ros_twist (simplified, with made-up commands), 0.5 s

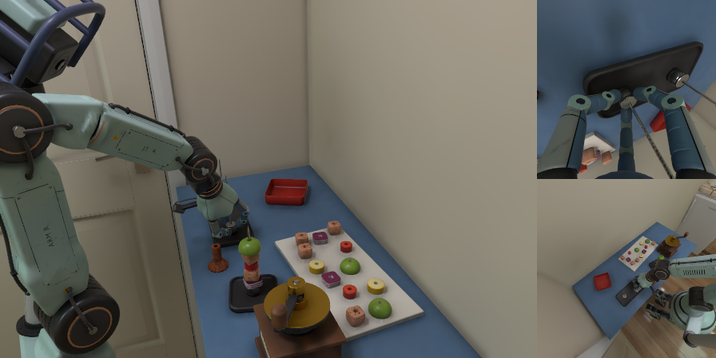R 347 123 32, 37 27 -89, 73 52 45, 21, tips 0 -17 146, 18 9 146, -16 9 146. Base. Camera -15 -738 605, 43 79 -44, 86 -51 -5

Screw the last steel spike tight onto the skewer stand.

twist: {linear: {x: -0.001, y: 0.002, z: -0.002}, angular: {x: 0.00, y: 0.01, z: -1.10}}
gripper: {position: 0.005}
thumb: {thumb_x: 0.000, thumb_y: 0.012, thumb_z: -0.008}
index: {index_x: -0.014, index_y: -0.007, index_z: -0.013}
middle: {middle_x: 0.014, middle_y: -0.008, middle_z: -0.012}
cmd_vel: {linear: {x: 0.000, y: 0.000}, angular: {z: 0.000}}
